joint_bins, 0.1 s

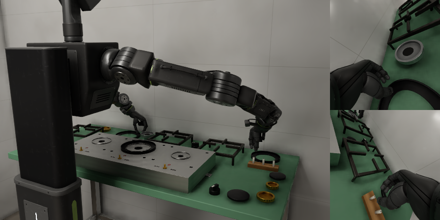R joints 43 75 -64 63 125 -45 -66, 485 -538 85, 0 0 -100, 87 50 0, 18, tips 13 24 104, 20 55 105, 5 55 105, -8 34 55, -18 33 50. L joints 71 25 -103 55 110 -29 -35, 631 119 27, 0 0 -100, -64 77 0, 17, tips 13 -25 105, 20 -54 105, 5 -54 105, -9 -34 55, -18 -33 50. Torso joints 781. Base. Camera -738 -784 521, 86 47 -22, 48 -88 -1

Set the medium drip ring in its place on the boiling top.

128 128 128 128 128 128 128 57 128 128 128 128 128 128 128 128 128 128 128 128 128 128 128 127 127 129 127 128 128 127 27 128 127 128 128 130 128 128 130 128 128 128 128 128 128 128 128 128 128 128
